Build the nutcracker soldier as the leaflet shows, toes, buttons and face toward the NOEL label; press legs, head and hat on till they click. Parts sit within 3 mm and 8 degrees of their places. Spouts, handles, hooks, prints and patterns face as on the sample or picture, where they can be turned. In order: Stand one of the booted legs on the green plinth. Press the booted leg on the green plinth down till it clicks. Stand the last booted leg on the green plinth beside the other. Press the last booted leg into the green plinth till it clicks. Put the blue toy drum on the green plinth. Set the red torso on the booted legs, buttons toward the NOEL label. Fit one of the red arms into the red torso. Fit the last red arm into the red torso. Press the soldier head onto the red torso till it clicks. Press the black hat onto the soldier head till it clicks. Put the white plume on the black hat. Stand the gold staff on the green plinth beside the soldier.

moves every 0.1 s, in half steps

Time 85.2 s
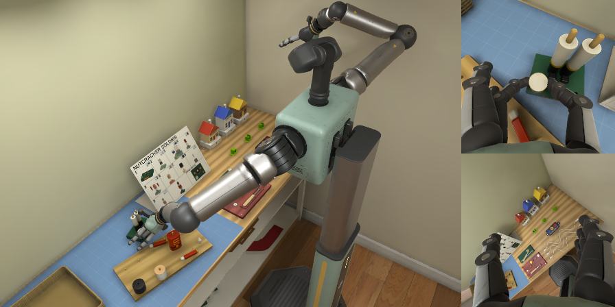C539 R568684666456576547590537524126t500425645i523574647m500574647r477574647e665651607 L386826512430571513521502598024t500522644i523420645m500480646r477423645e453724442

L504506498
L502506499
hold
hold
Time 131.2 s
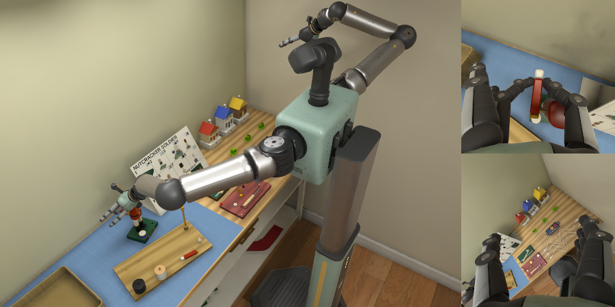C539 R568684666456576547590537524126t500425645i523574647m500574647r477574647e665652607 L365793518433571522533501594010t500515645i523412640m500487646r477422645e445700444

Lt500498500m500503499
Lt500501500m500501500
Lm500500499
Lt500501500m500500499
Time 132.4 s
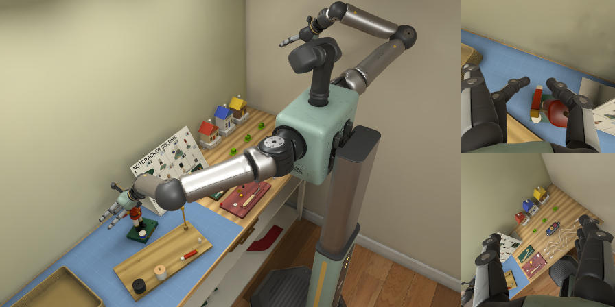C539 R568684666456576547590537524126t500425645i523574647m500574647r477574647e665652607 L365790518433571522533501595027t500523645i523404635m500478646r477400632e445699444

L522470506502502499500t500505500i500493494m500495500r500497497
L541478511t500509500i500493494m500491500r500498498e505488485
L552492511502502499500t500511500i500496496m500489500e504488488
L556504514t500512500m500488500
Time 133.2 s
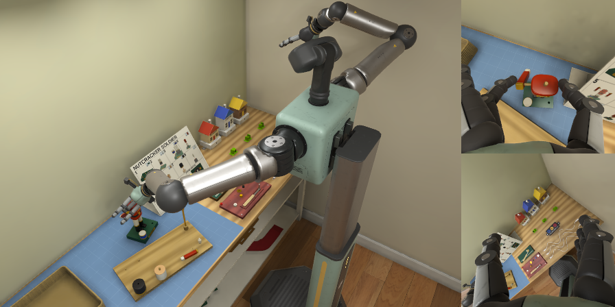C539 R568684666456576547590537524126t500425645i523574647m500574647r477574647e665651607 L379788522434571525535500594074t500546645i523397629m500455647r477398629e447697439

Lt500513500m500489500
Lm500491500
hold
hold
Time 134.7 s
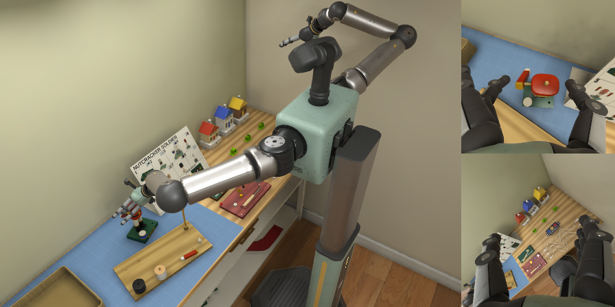C539 R568684666456576547590537524126t500425645i523574647m500574647r477574647e665651607 L379790522434571525535500594095t500557645i523397629m500444647r477398629e447697440

L504530498
L502524499501500502500
L502514499
hold
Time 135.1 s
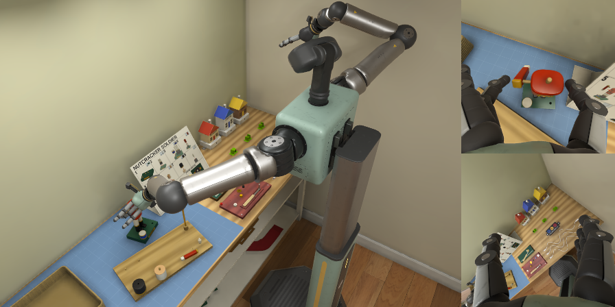C539 R568684666456576547590537524126t500425645i523574647m500574647r477574647e665651607 L379795522434571525535500594095t500557645i523397629m500444647r477398629e446700441

hold
Lt500498500m500501500
L501498497t500495500m500504500
hold
Lm500504500
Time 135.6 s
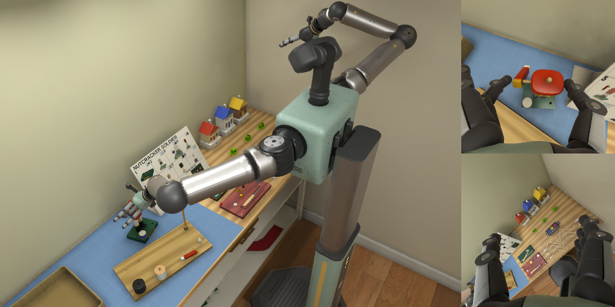C539 R568684666456576547590537524126t500425645i523574647m500574647r477574647e665652607 L379795521434571525535500594087t500553645i523397629m500448647r477398629e446700441

Lm500505500
hold
Lt500498500m500505500
Lt500497500m500505500
Lt500497500m500500499
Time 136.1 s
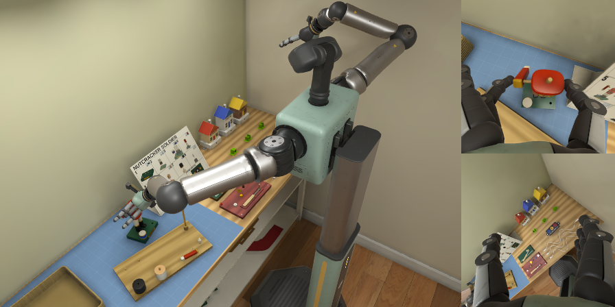C539 R568684666456576547590537524126t500425645i523574647m500574647r477574647e665652607 L379795521434571525535500594081t500552645i523397629m500452647r477398629e446700441

Lt500501500m500501500
Lt500492500i500503503m500514500r500502502
Lt500480499i500505504m500533496r500505504
Lt500467495i500506505m500548487r500506505
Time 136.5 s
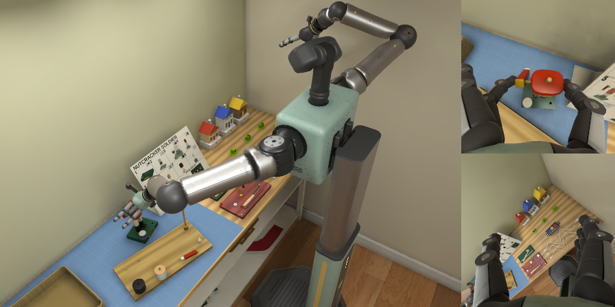C539 R568684666456576547590537524126t500425645i523574647m500574647r477574647e665652607 L379795521434571525535500594075t500549645i523399631m500457647r477399631e446700441

Lt500465494i500506505m500548485r500506505
Lt500461489i500506505m500544482r500506505
Lt500460489i500507505m500545481r500507505
Li500507505m500546481r500507505
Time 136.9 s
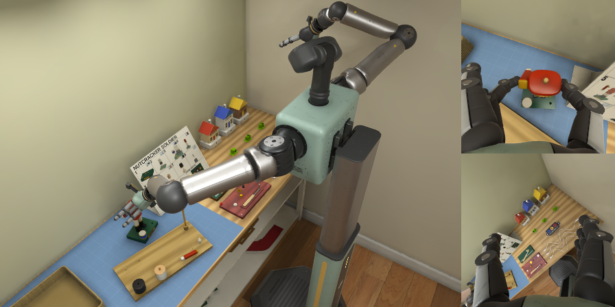C539 R568684666456576547590537524126t500425645i523574647m500574647r477574647e665652607 L379795522434571525535500594062t500544645i523407637m500464646r477407637e446700441

Lt500464491i500507504r500507504
Li500507504r500507504
Li500507504r500506504
Li500507504r500506503
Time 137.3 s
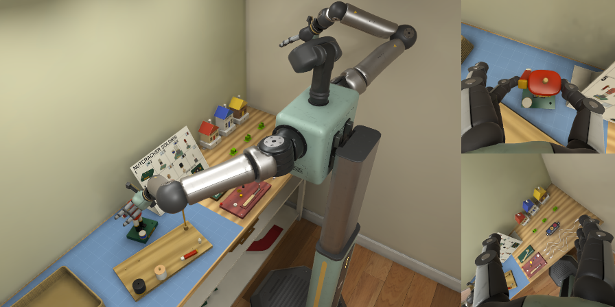C539 R568684666456576547590537524126t500425645i523574647m500574647r477574647e665652607 L379795522434570525535500594062t500543645i523416642m500463646r477415642e446700441

Li500506503
Lr500502501
Li500503501r500503501
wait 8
Lt500463490
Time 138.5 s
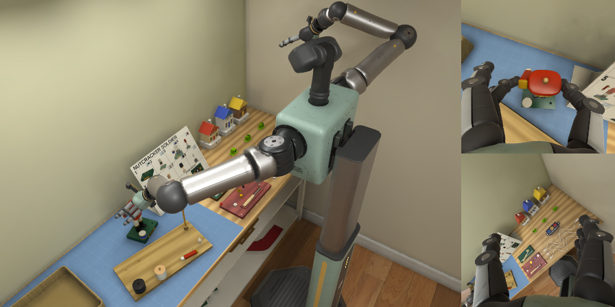C539 R568684666456576547590537524126t500425645i523574647m500574647r477574647e665652607 L379795522434571525535500594062t500544645i523422645m500463646r477422645e446700441

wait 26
L500500500
hold
hold
hold
hold
Lt500464491
hold
hold
L503502501
L505502507t500472494m500537488
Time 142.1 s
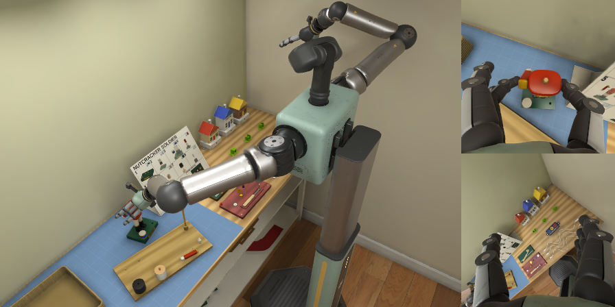C539 R568684666456576547590537524126t500425645i523574647m500574647r477574647e665651607 L379795522433570525535500594062t500544645i523422645m500463646r477422645e446700442

L505502507t500490499m500514498
Lt500501500m500501500
Lm500501500
Lt500502500m500501500
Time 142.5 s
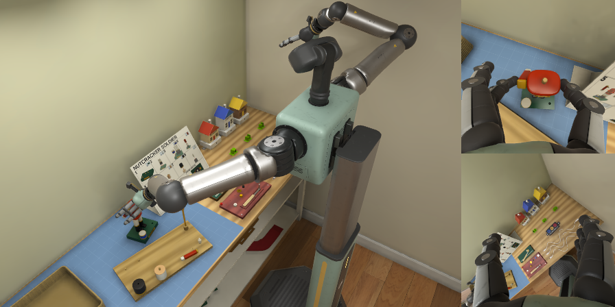C539 R568684666456576547590537524126t500425645i523574647m500574647r477574647e665651607 L379795523433570524535500594067t500544645i523422645m500460646r477422645e446700442

L503492501t500502500
L503480501t500503500m500501500
L501468502
L502464499
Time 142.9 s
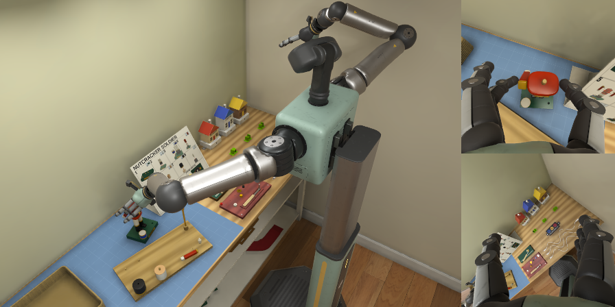C539 R568684666456576547590537524126t500425645i523574647m500574647r477574647e665652607 L379793523434571525535500594069t500546645i523422645m500459646r477422645e446699441

L502470499t500500501
L502480499i500495498m500499500r500496498
L501488497t500502500i500487493m500495500r500487493
L501496497i500486492m500493501r500483490
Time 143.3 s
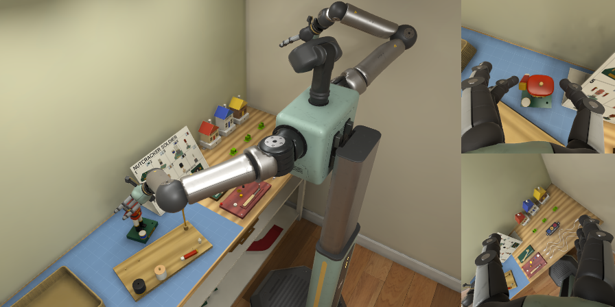C539 R568684666456576547590537524126t500425645i523574647m500574647r477574647e665651607 L379787523434570525535500594071t500547645i523417643m500458646r477418643e447697440

Li500487491r500484490
Lt500501500i500488491m500497500r500488492
Li500491493r500492494
Lr500496496
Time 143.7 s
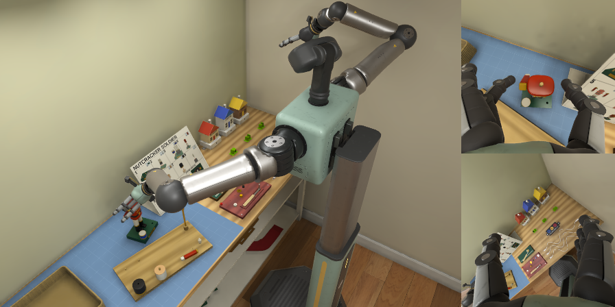C539 R568684666456576547590537524126t500425645i523574647m500574647r477574647e665651607 L379788523434570525535500594079t500550645i523402632m500453647r477400631e447697440

Li500496497r500498498
L498506501500508500500r500498498
L493516503500518500500
L489524505500528500500i500499499r500496496
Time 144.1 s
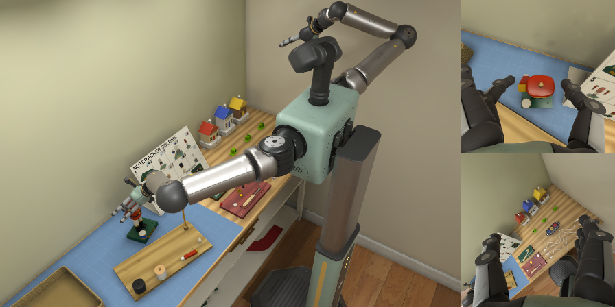C539 R568684666456576547590537524126t500425645i523574647m500574647r477574647e665652607 L378789524435571529541500591078t500549645i523398629m500453647r477400632e447698439

L489528505500532500500
L487530505502534499500
L488530507502534499500
L488530507501532502500
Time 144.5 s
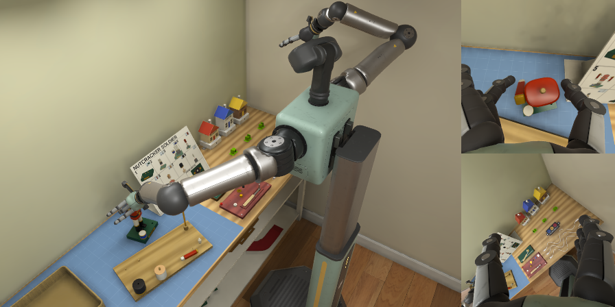C539 R568684666456576547590537524126t500425645i523574647m500574647r477574647e665652607 L376796526445571544562500579078t500549645i523397629m500453647r477400632e447700440

L488526507501532502500
L492522506500528500500e492506523
L494516502500520500500e489500526
L497506503
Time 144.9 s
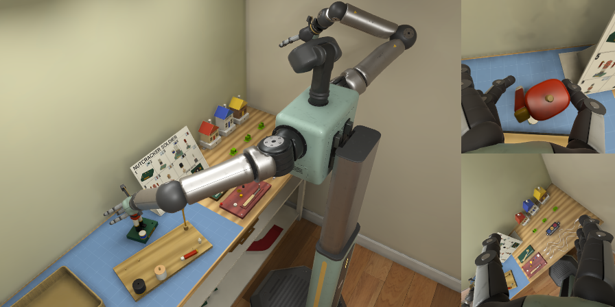C539 R568684666456576547590537524126t500425645i523574647m500574647r477574647e665652607 L373802527454571554576500565078t500549645i523397629m500453647r477400632e446701444

L500500500500502500500
hold
hold
hold
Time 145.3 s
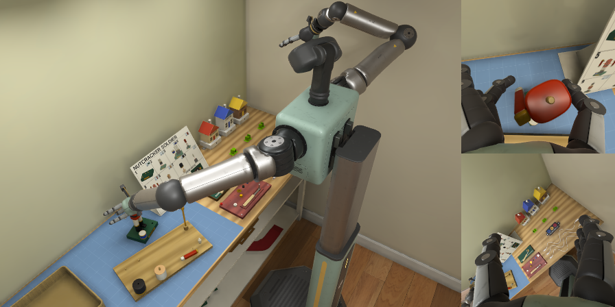C539 R568684666456576547590537524126t500425645i523574647m500574647r477574647e665652607 L373802527455571554577500564078t500549645i523397629m500453647r477400632e445701445

hold
L515508494
L527518491
L536524487e502504495
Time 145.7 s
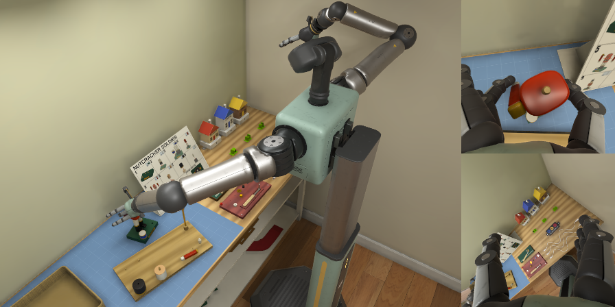C539 R568684666456576547590537524126t500425645i523574647m500574647r477574647e665652607 L376804527455571554577500564078t500549645i523397629m500453647r477400632e446702443

L536522487e502502495
L530516488e502502495
L522510491e502502495
L514504496
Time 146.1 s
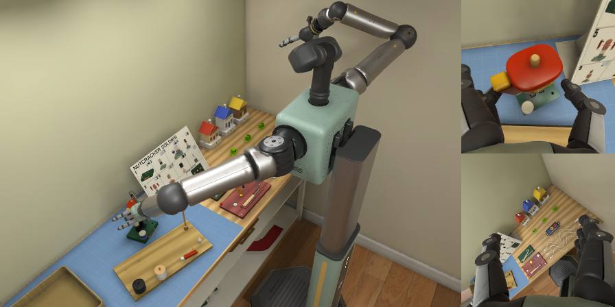C539 R568684666456576547590537524126t500425645i523574647m500574647r477574647e665651607 L382808524455571554577500564078t500549645i523397629m500453646r477400632e446702442

L504500498
L493498494
L488494488
L500490468e502486488
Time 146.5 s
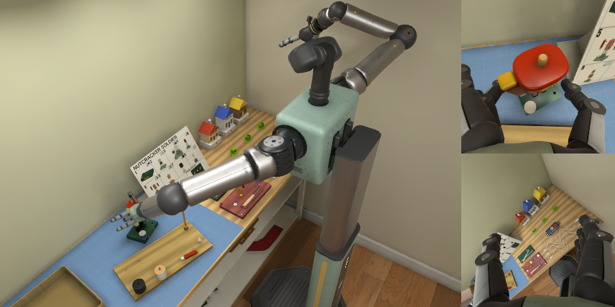C539 R568684666456576547590537524126t500425645i523574647m500574647r477574647e665652607 L380808523455571554577500564078t500549645i523397629m500453646r477400632e447702441

L514486451e508472473
L517488452e510474472
L514492466e505484485
L506496484
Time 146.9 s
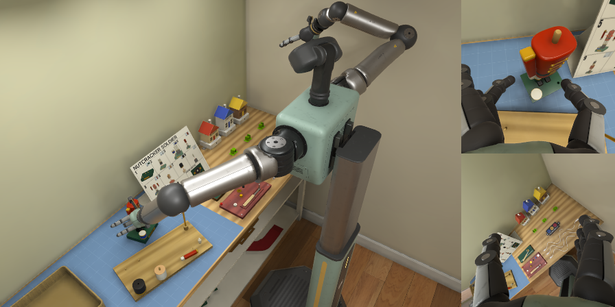C539 R568683666456576548590537524126t500425645i523574647m500574647r477574647e665652607 L383806514455571554577500564078t500549645i523397629m500453646r477400632e448697436

L500496496
hold
hold
hold
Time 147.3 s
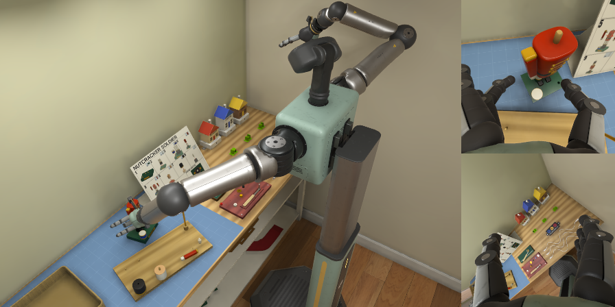C539 R568684666456576547590537524126t500425645i523574647m500574647r477574647e665652607 L383806514455571554577500564078t500549645i523397629m500453646r477400632e448697436

hold
L503496497501502502500
hold
L502498499500500500500
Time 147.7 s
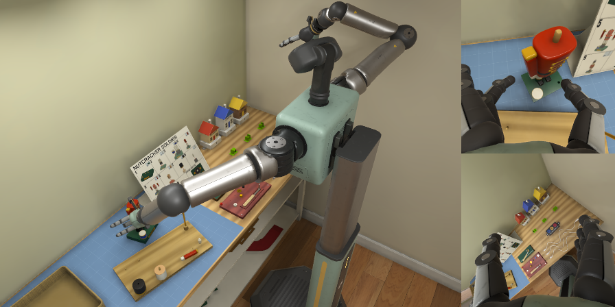C539 R568684666456576547590537524126t500425645i523574647m500574647r477574647e665652607 L383806513455571555577500563078t500549645i523397629m500453646r477400632e449697435

hold
hold
hold
L518498497500494500500
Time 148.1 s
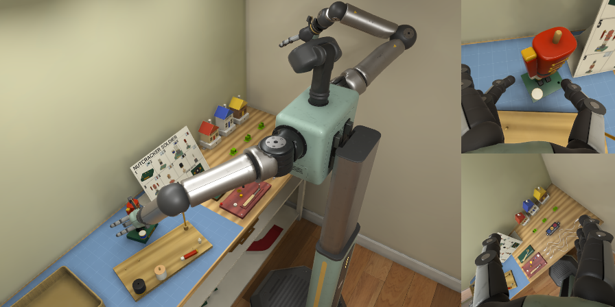C539 R568684666456576547590537524126t500425645i523574647m500574647r477574647e665652607 L383806514455571554577500564078t500549645i523397629m500453646r477400632e448697436

L534498494500490500500
L551498492500484500500
L560498493500478500500e520510466
L555500501500474500500e516520476
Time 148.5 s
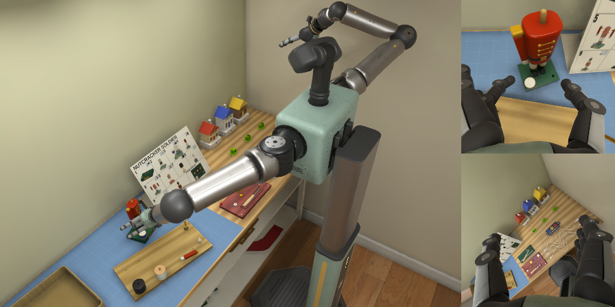C539 R568684666456576547590537524126t500425645i523574647m500574647r477574647e665652607 L393805512449571549569500572078t500549645i523397629m500453646r477400632e452697430

L539502510500470500500
L512504523500468500500
L489506535500468500500
L474506541500470500500
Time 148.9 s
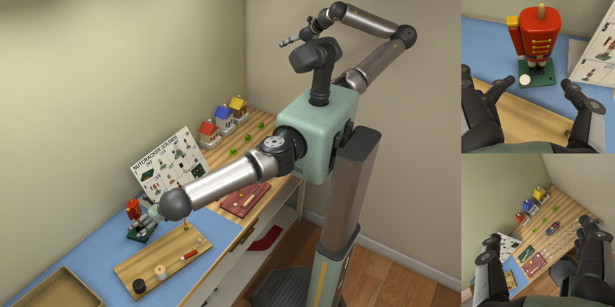C539 R568684666456576547590537524126t500425645i523574647m500574647r477574647e665651607 L396807516439571536551500586078t500549645i523397629m500453646r477400632e449701435

L469504541500472500500
L474502532500478500500
L484500520500484500500
L492498508
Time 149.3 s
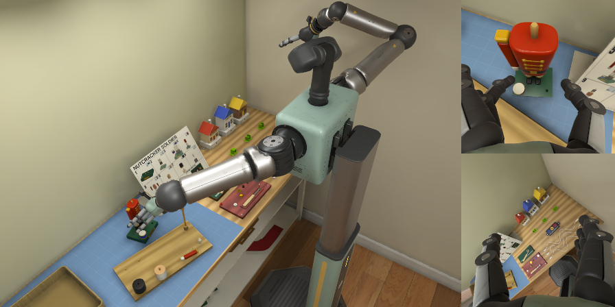C539 R568684666456576547590537524126t500425645i523574647m500574647r477574647e665652607 L390807524434571525535500594078t500549645i523397629m500453646r477400632e445703445

hold
hold
hold
hold
hold
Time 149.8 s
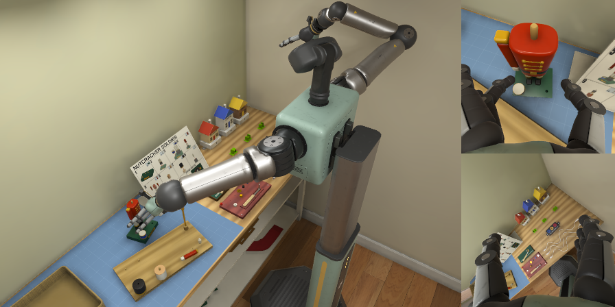C539 R568684666456576547590537524126t500425645i523574647m500574647r477574647e665652607 L390807524434571525535500594078t500549645i523397629m500453646r477400632e445704446

L500500500
hold
hold
hold
L493498503
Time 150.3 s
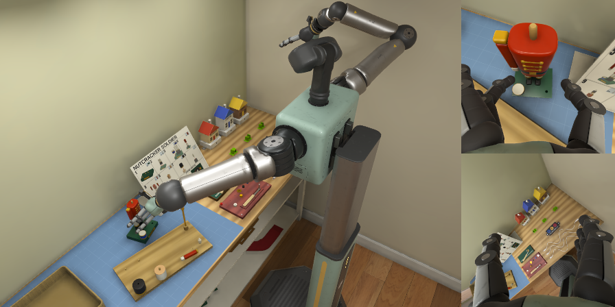C539 R568684666456576547590537524126t500425645i523574647m500574647r477574647e665652607 L389808524434571525535500594078t500549645i523397629m500453646r477400632e445704447

L482498508500498500500
L480498508
L484500504
L492500501
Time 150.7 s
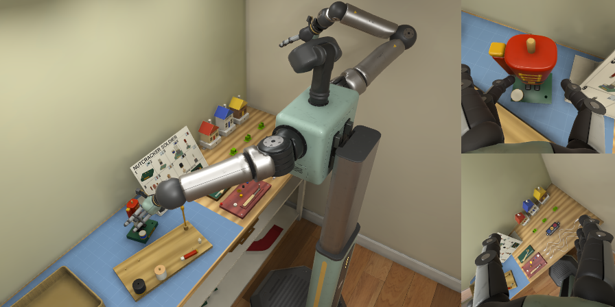C539 R568684666456576547590537524126t500425645i523574647m500574647r477574647e665652607 L385808526434571524534500594078t500549645i523397629m500453646r477400632e444704449

L501500497
L514498488
L526496474
L528490458
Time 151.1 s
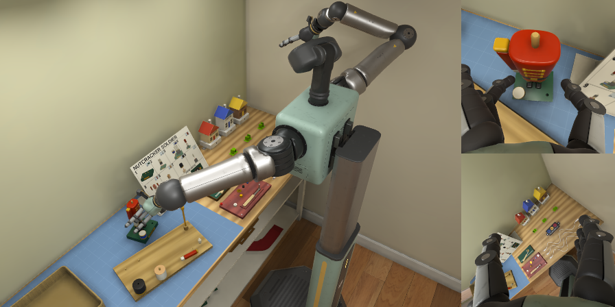C539 R568684666456576547590537524126t500425645i523574647m500574647r477574647e665652607 L388808523434571524534500594078t500549645i523397629m500453646r477400632e445704447

L523486445
L517488452
L513492464
L508496482
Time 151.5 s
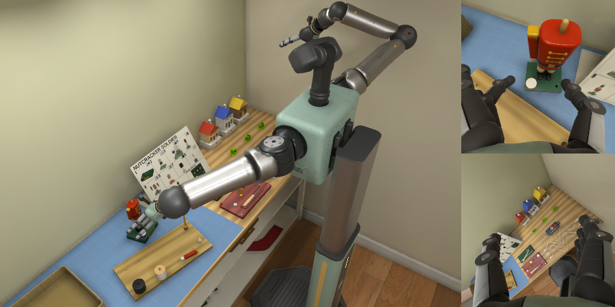C539 R568684666456576548590537524126t500425645i523574647m500574647r477574647e665652607 L392806514434571524534500594078t500549645i523397629m500453646r477400632e448701437

L502498495
hold
hold
L498484501500504500500
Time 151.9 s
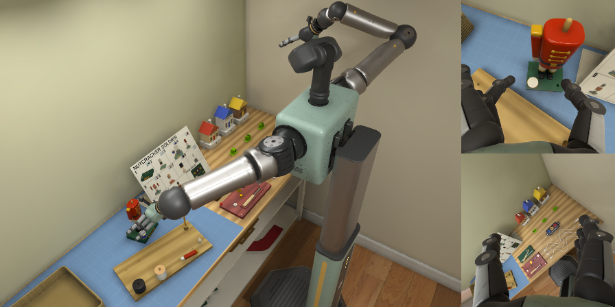C539 R568684666456576547590537524126t500425645i523574647m500574647r477574647e665652607 L392806513434571524534500594078t500549645i523397629m500453646r477400632e449701436

L496466502500508500500
L493448505500512500500
L489434511501518502500
L481428517500524500500
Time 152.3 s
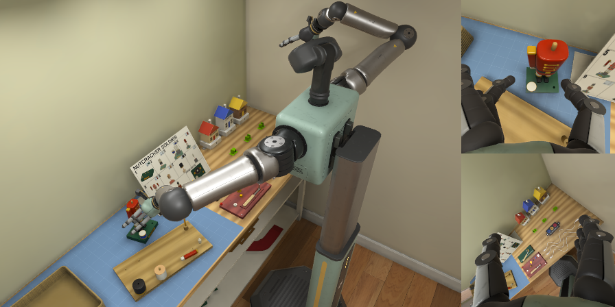C539 R568684666456576547590537524126t500425645i523574647m500574647r477574647e665652607 L390795515436571530543500590078t500549645i523397629m500453646r477400632e451697431

L473432524500528500500e505472487
L461462531500530500500
L456504535500532500500
L463544531500532500500
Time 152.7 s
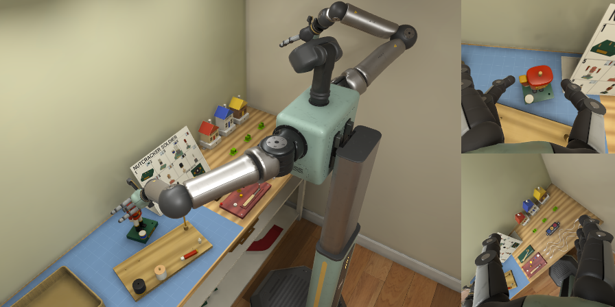C539 R568684666456576547590537524126t500425645i523574647m500574647r477574647e665651607 L382788522444571543562500579078t500549645i523397629m500453646r477400632e450694432

L474568521500528500500
L483572511501522502500
L490560506501516502500
L495542504500510500500
